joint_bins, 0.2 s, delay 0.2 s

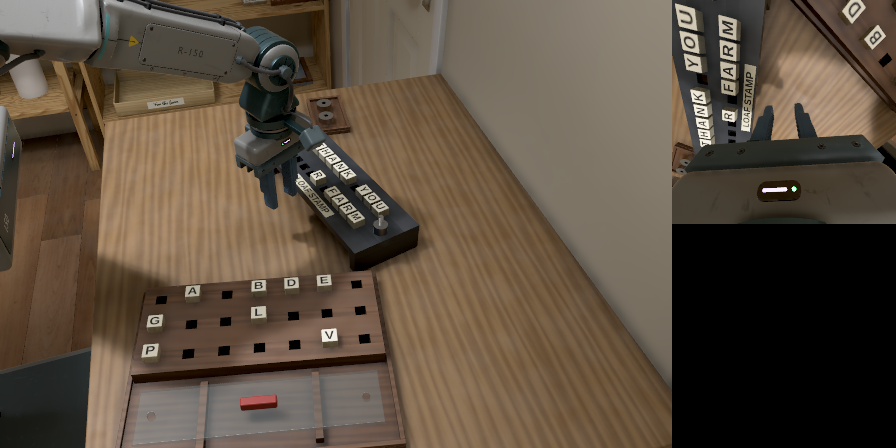R joints -124 -58 -120 96 -56 61 82, 580 -167 85, 0 0 -100, -87 -50 0, 30. Torso joints 558. Camera 449 -896 697, 21 70 -68, 95 -31 -2

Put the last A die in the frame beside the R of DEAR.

159 130 137 149 118 124 76 69 128
